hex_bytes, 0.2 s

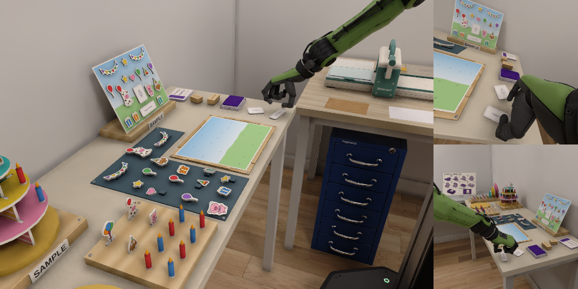R 193 499 1087, -17 97 -20, -80 -1 60, 20, tips 17 22 106, 17 72 108, 6 44 74, -10 40 66. Base. Camera 522, 0 51 86, 100 1 0

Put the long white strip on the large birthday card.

7FF7D481B8018077CCC89800800800800800800800800800800800800800800800
